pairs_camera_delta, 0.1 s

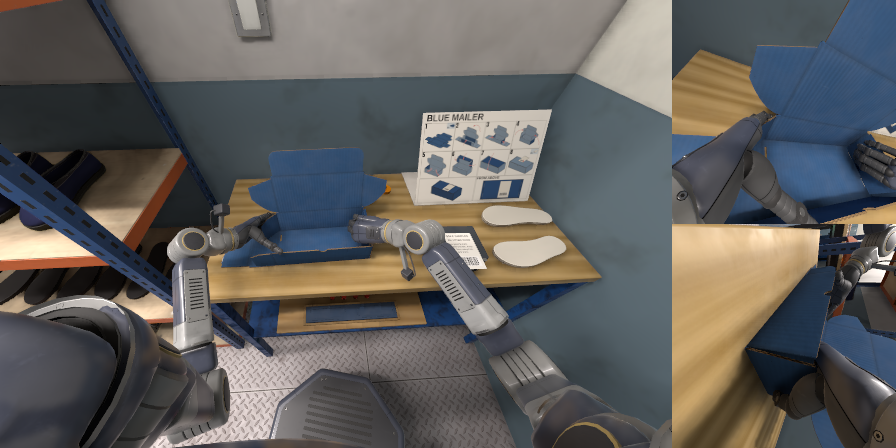R 87 17 711, 3 -17 99, -100 8 4, 16, tips 15 32 124, 21 63 125, 4 62 125, -13 62 122, -28 61 109. L -158 34 667, 86 30 42, 17 59 -79, 96, tips 23 31 112, 21 -128 109, 3 -125 114, -14 -122 113, -28 -114 95. Base. Camera 589, 0 -64 -77

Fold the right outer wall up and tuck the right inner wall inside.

R: position x=-1 y=-2 z=+2 rotation rx=+0.3 ry=+0.0 rz=+0.0 grip=-1 thumb thumb_x=+0 thumb_y=+1 thumb_z=+0 index index_x=+0 index_y=-1 index_z=+0 middle middle_x=+0 middle_y=+0 middle_z=+0 ring ring_x=+0 ring_y=+0 ring_z=+0 | L: position x=+2 y=+1 z=+2 rotation rx=+1.0 ry=-0.2 rz=+0.3 thumb thumb_x=-7 thumb_y=-12 thumb_z=+6 index index_x=-1 index_y=+7 index_z=+3 middle middle_x=+1 middle_y=+9 middle_z=+3 ring ring_x=+1 ring_y=+3 ring_z=+2 little little_x=+0 little_y=-2 little_z=-2 | base forward=+0 left=+0 turn_left=+0.0
